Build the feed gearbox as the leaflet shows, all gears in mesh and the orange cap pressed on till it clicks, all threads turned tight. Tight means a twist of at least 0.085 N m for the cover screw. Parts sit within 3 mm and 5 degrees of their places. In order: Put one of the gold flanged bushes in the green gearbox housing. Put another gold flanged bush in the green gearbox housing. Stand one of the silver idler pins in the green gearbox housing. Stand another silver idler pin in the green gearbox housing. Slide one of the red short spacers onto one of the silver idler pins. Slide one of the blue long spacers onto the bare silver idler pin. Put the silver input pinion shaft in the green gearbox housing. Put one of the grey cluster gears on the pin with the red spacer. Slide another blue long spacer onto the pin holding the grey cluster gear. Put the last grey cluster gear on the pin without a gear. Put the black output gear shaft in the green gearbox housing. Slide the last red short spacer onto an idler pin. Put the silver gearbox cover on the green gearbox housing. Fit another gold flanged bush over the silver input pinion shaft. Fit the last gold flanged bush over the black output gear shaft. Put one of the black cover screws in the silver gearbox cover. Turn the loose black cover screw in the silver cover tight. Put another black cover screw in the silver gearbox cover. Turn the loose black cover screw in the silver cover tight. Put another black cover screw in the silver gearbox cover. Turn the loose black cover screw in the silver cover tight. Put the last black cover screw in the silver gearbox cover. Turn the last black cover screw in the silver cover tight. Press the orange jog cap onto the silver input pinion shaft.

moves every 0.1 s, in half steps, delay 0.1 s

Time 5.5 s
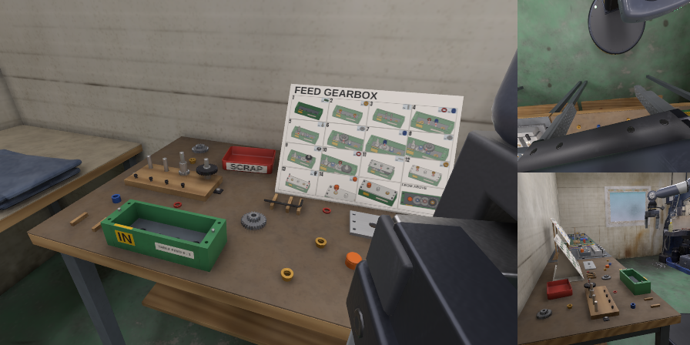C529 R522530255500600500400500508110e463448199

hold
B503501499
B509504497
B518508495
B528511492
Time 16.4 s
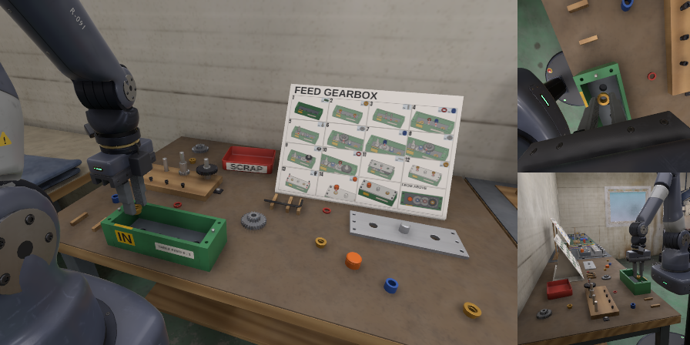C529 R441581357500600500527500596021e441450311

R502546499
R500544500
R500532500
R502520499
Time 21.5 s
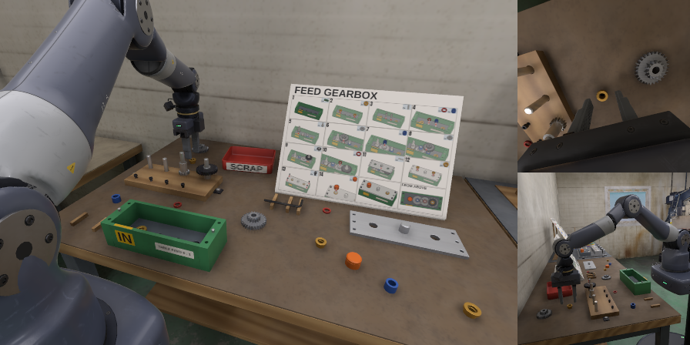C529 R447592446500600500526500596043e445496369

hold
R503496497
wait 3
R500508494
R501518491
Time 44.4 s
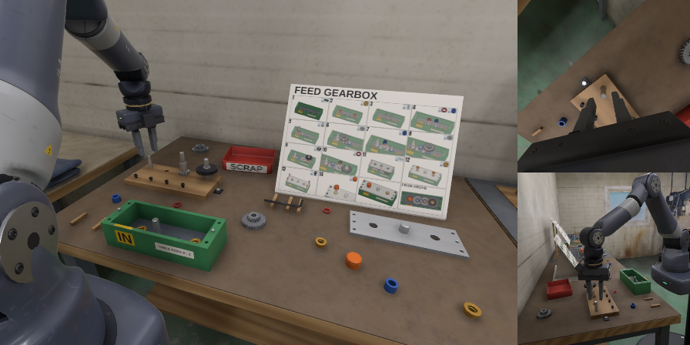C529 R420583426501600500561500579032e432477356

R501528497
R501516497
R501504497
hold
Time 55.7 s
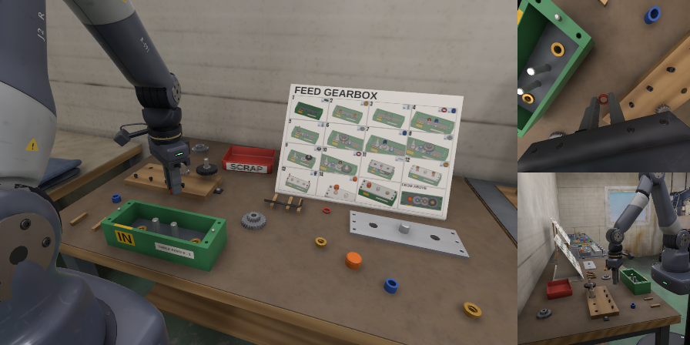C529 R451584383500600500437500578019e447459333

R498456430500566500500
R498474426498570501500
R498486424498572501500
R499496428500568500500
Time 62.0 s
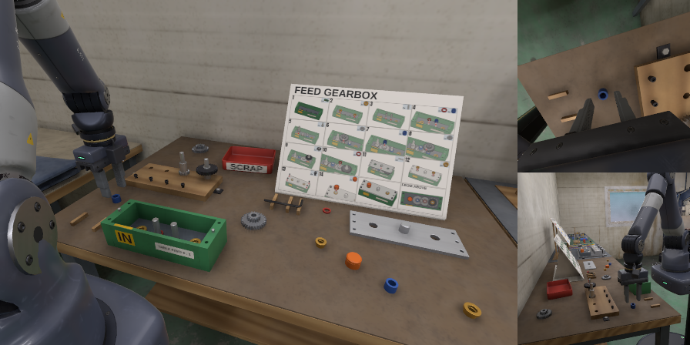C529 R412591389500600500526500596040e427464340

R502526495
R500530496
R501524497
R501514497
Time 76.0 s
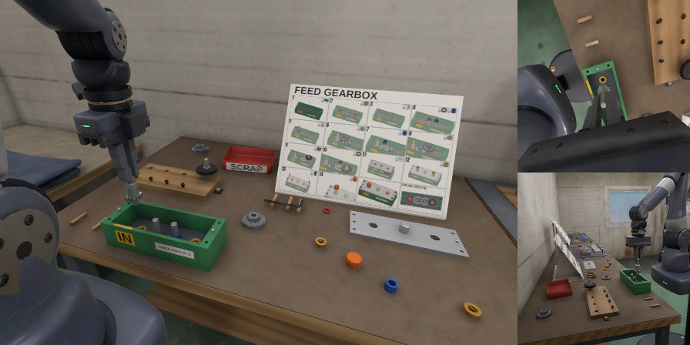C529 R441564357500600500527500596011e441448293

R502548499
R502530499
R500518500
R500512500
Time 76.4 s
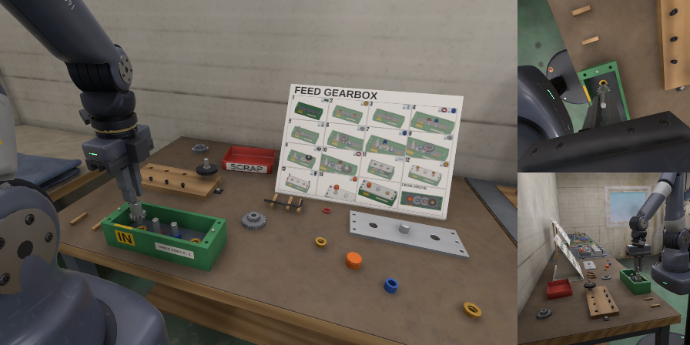C529 R441574357500600500527500596011e441449303

hold
hold
hold
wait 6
R502500499
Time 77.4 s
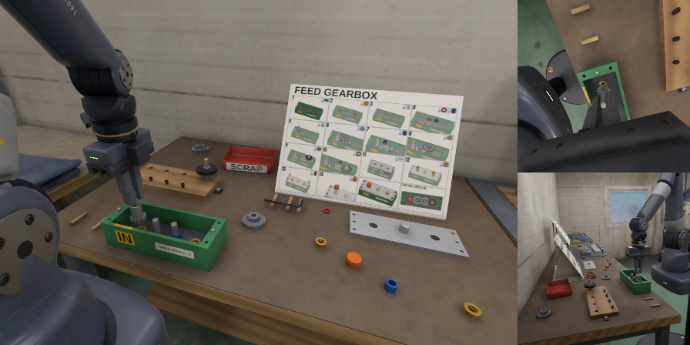C529 R441575357500600500527500596011e441449305

hold
hold
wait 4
R499508498
R499516498
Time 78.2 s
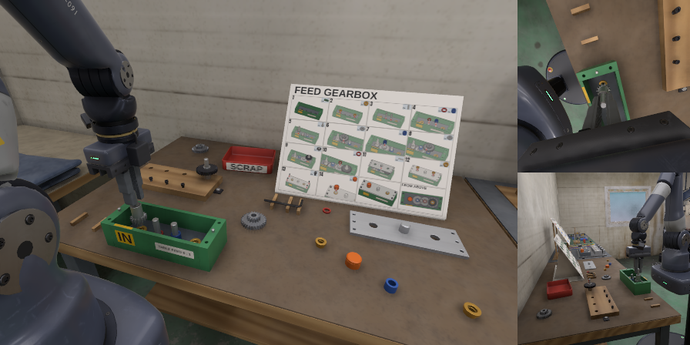C529 R441575357500600500527500596011e441449305

R499516498
R500514500
R500518500
R502522499
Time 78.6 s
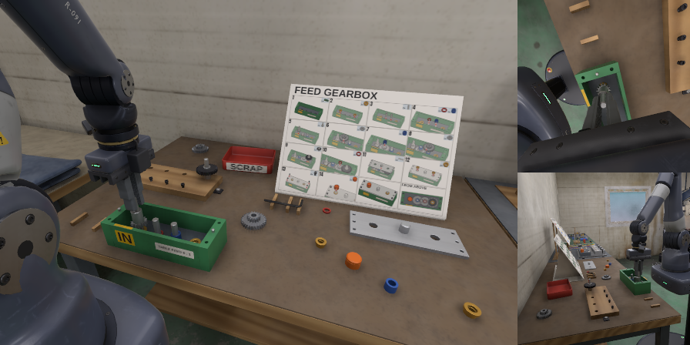C529 R441579357500600500527500596011e441450309

R502512499
hold
hold
R499502498500500500510
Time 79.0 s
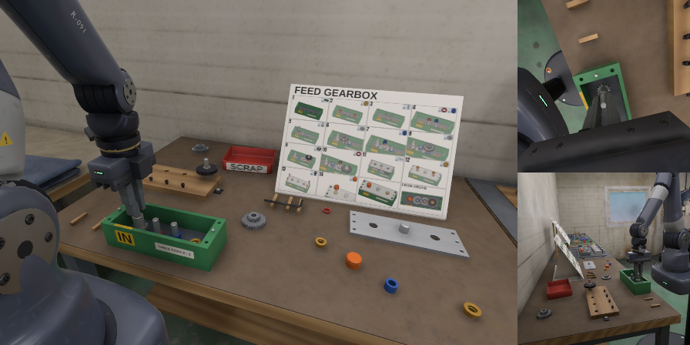C529 R441582357500600500527500596011e441451312

hold
hold
hold
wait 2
R504476500
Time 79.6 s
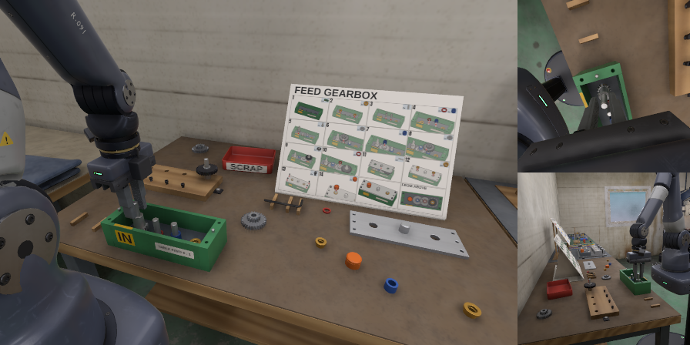C529 R441582357500600500527500596021e441451312

R511454502
R537454508
R565466514500500500531
R588482519
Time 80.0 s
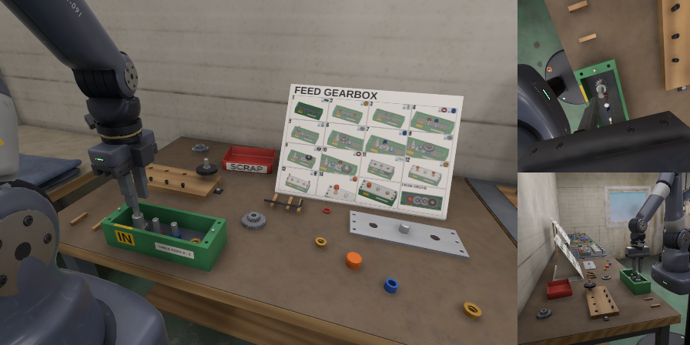C529 R444575357500600500527500596021e442449305

R598494521
R601504525
R600512523
R600518523
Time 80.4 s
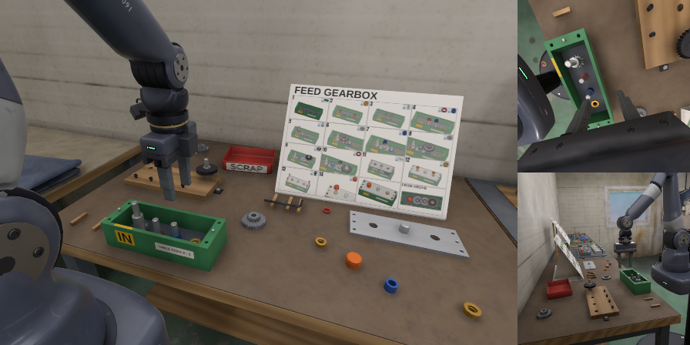C529 R464573363499600500527500596052e448450309

R600524523
R598532522
R590540520
R575544517
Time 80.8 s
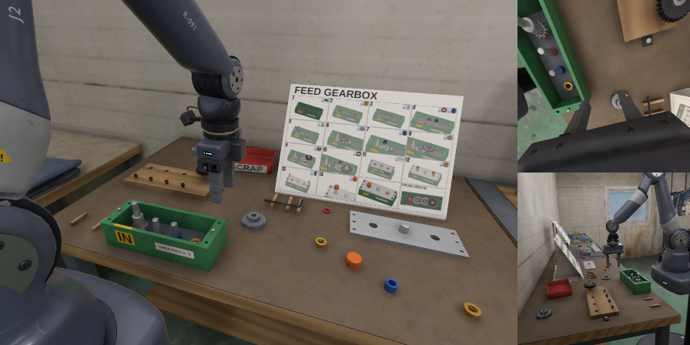C529 R486578368499600500527500596052e459455319

R558544513
R534538506
R516528503
R506518500
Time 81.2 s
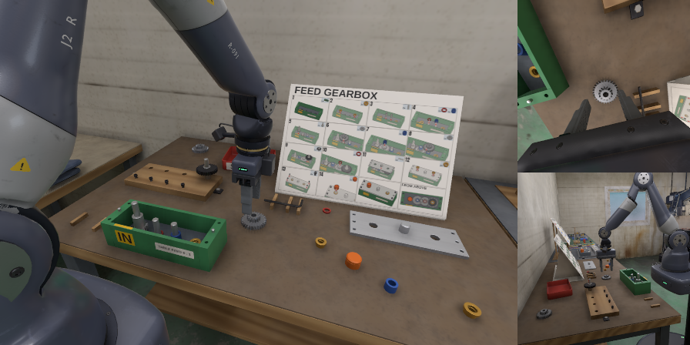C529 R498587371499600500527500596052e469461328

R502512499
R500506500
hold
hold
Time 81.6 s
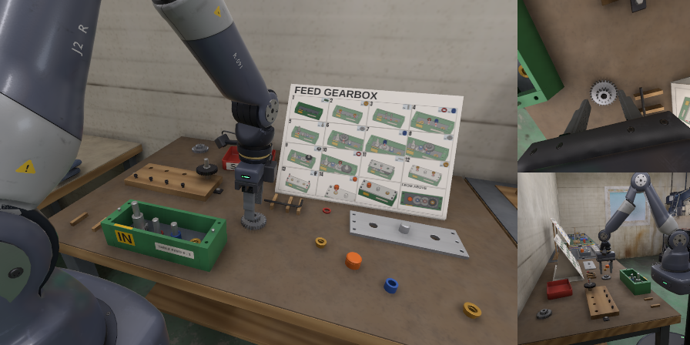C529 R499590371500600500527500596052e471463330

hold
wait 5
R501510497
R501522497
R501528497
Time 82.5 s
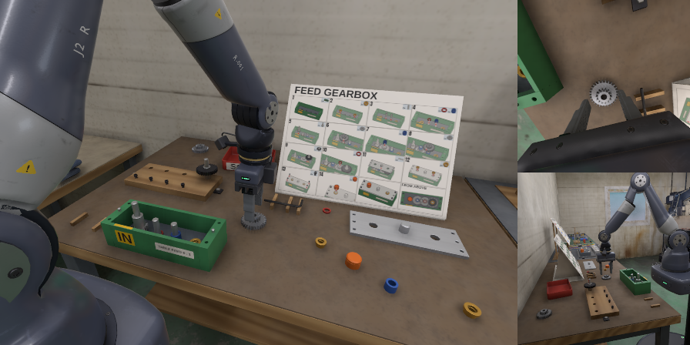C529 R499592371500600500527500596052e471463330

R501522497
R501512497
hold
hold
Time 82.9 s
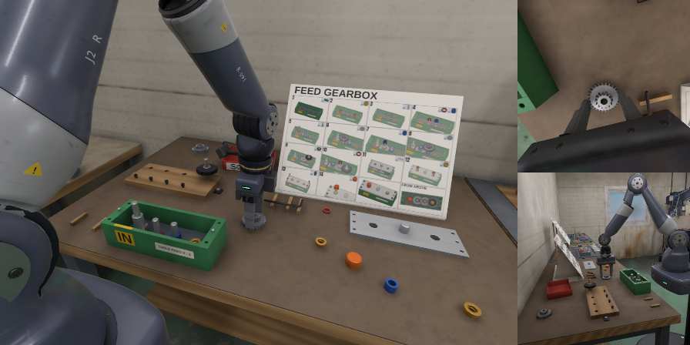C529 R500596371500600500527500596052e473466333

R499498498500500500460
R499500498500500500460
R499500498500500500460
R500498500500500500460
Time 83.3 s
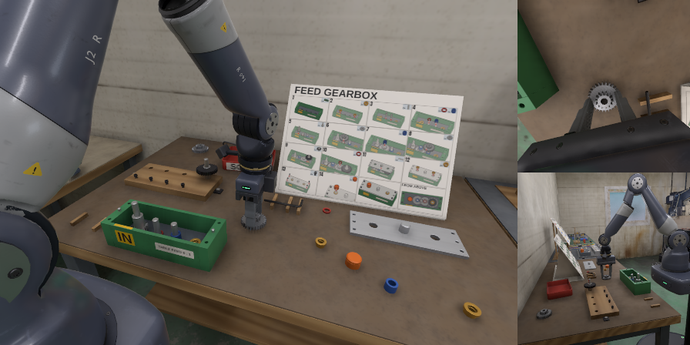C529 R500596371500600500527500596036e473466333

hold
hold
R499498498
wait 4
R499468498
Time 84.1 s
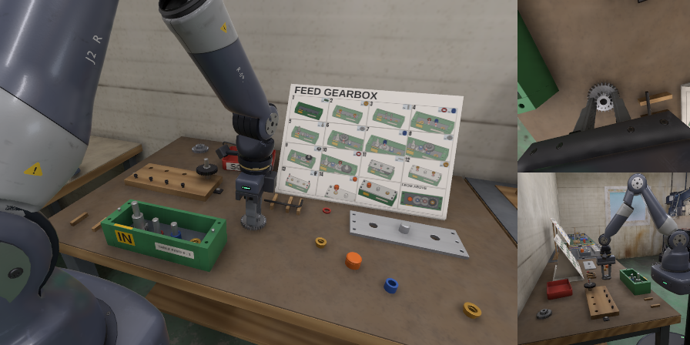C529 R500596371500600500527500596030e473466333

R497434499
R485414493
R467410487
R444420480
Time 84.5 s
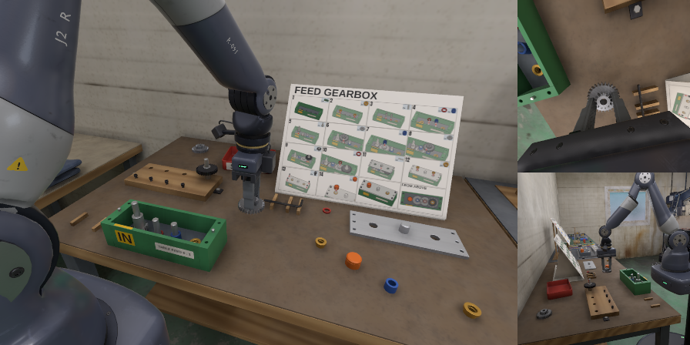C529 R497582370500600500527500596030e468460326

R425434475
R412452469
R405464467
R402474466
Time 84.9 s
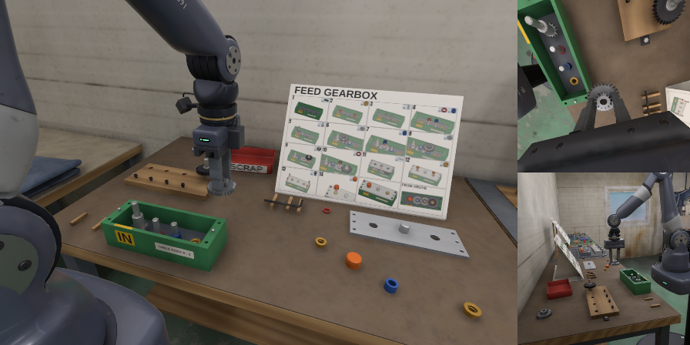C529 R481569364501600500527500596030e454452312

R400484467
R403498468
R408510470
R432526476
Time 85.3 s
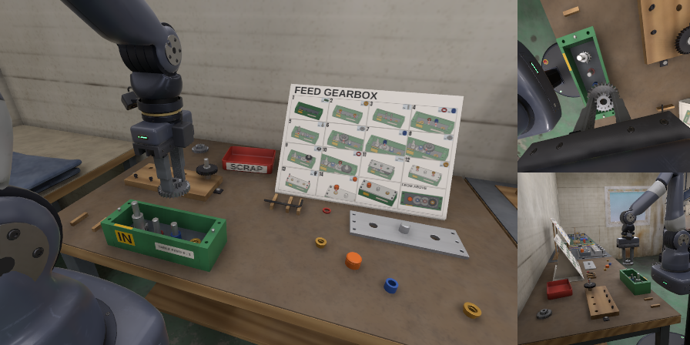C529 R459567357501600500527500596030e444448299

R458538486
R483538494
R496530500
R500520500
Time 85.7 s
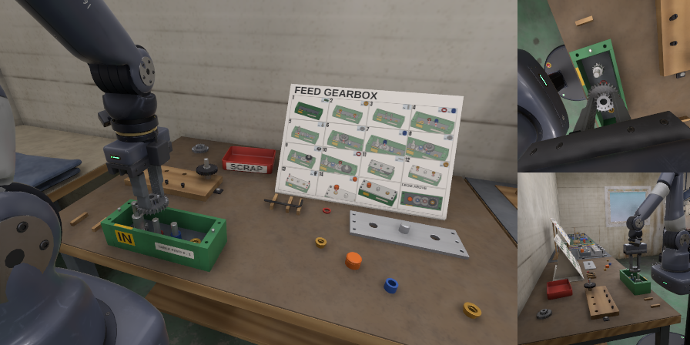C529 R451574354500600500527500596030e443449301

R500514500
hold
hold
R501498497
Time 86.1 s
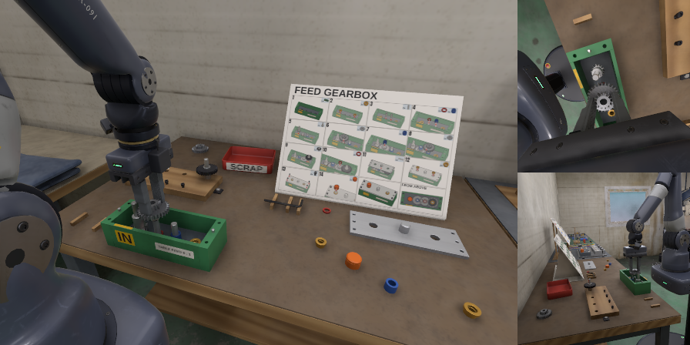C529 R451577354500600500527500596030e444449305

hold
hold
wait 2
R500512500500490500500
R498526501500484500500
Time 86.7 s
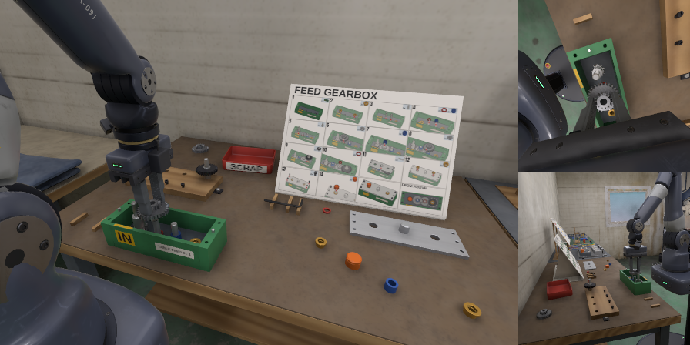C529 R451577354500600500527500596030e444449305

R499524498500488500500
R499518498
R502524499
R502532499
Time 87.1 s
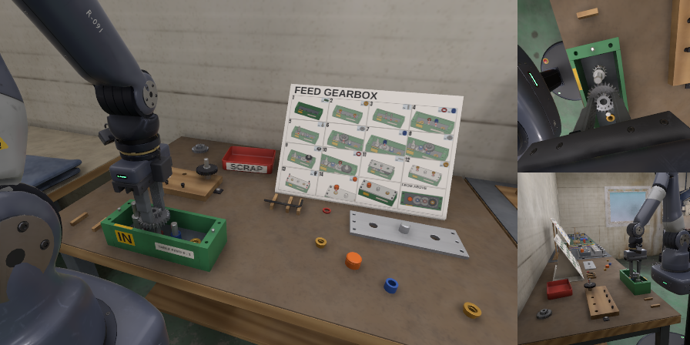C529 R451582354500600500519500598030e445451311

R500528500
R500520500
R501516497
R501516497
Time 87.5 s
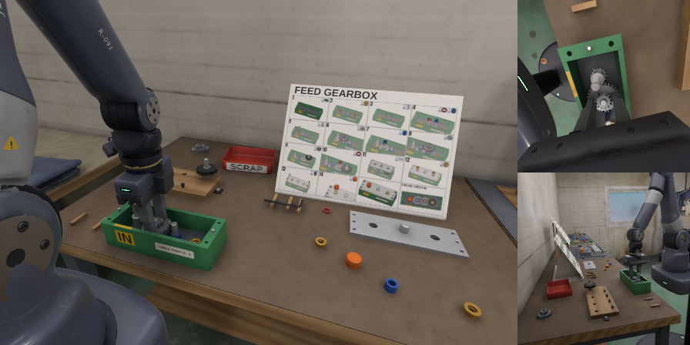C529 R451588354500600500519500598030e446453318

R499516498
R497514499
hold
hold
R497514499500494500500
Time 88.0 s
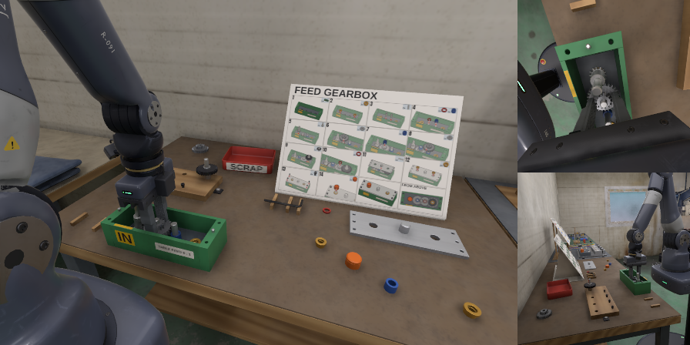C529 R451589354500600500519500598030e446453319

R497514499500488500500
R497514499498484501500
R497514499497484499500
R497514499499490498500
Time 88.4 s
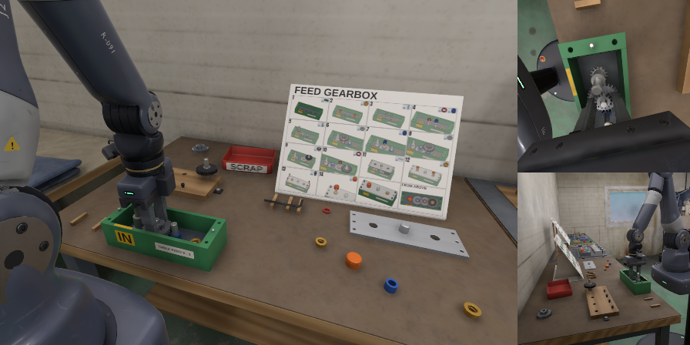C529 R451589354499600500512500599030e446453319

hold
hold
R497514499500510500500
R497514499500522500500
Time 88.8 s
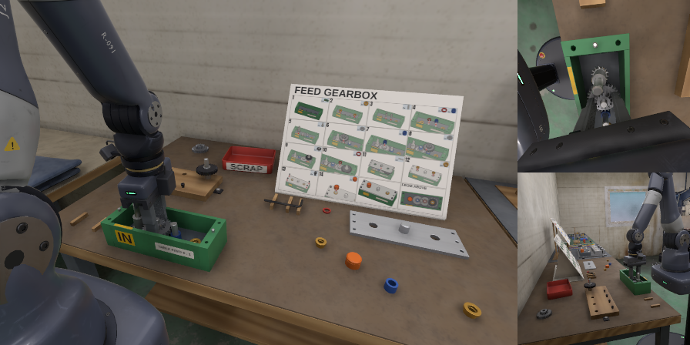C529 R451589354500600501509500600030e446453319

R497514499497528499500
R498514501497530499500
R498514501500520500500
hold
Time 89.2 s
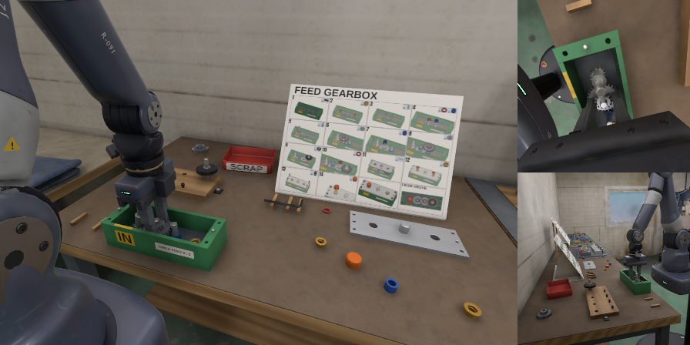C529 R451589354500600500526500596030e446453320

hold
hold
R498500501500500500511
hold
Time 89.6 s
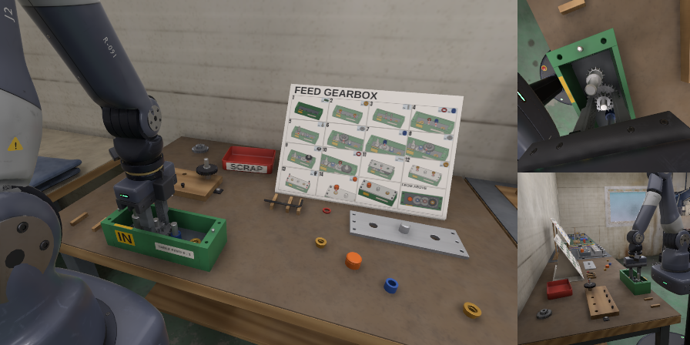C529 R451591354500600500529500596030e446454321

hold
hold
R501500497
hold
hold
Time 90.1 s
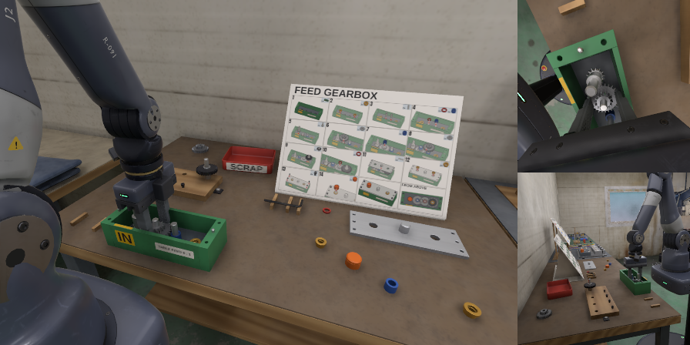C529 R451591354500600500529500596041e446454321

hold
R502468499
R502434499
R503418497
